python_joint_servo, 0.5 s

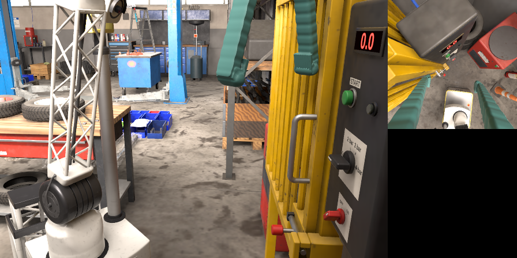R joints -16 11 66 0 104 16, 695 187 1232, 0 0 -100, 0 -100 0, 190. Torso joints 167. Camera 1057 -296 1304, -74 61 -29, 64 77 0
arm.servo_j([-0.287, 0.183, 1.149, 0.000, 1.810, 0.287])
arm.gripper.move(0.190)
torso.move(0.167)

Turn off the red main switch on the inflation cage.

arm.servo_j([-0.261, 0.042, 1.365, -0.011, 1.587, 0.300])
arm.gripper.move(0.131)
